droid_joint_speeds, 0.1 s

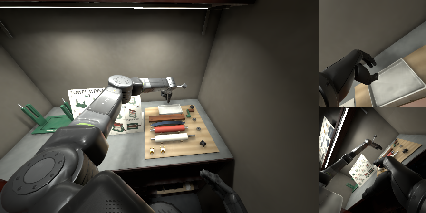R joints -31 12 -3 139 -87 58 -162, 198 -21 182, -28 96 6, 96 27 3, 96, tips 15 -12 123, 21 106 124, 4 106 125, -13 107 122, -28 104 102. L joints 89 36 -107 57 62 -59 74, 657 379 84, 0 0 -100, -77 -64 0, 25, tips 15 -27 124, 23 -67 126, 6 -68 125, -10 -40 66, -21 -39 60. Torso joints 388. Base. Head 34 40. Camera 61 49 590, 63 43 -65, 57 -82 0

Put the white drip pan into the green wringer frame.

[0.00, 0.00, 0.00, 0.00, 0.00, 0.00, 0.00, 0.00, 0.000, 0.000, 0.000, 0.000, 0.000, 0.000, 0.000, 0.000, 0.000, 0.000, 0.000, 0.000, 0.000, 0.000, 0.000, -0.24, -0.05, -0.04, -0.06, -0.25, 0.12, 0.39, 0.74, 0.000, 0.000, 0.000, 0.000, 0.000, 0.000, 0.000, 0.000, 0.000, 0.000, 0.000, 0.000, 0.000, 0.000, 0.000, 0.000, 0.000, 0.000, 0.00, 0.00, 0.00]
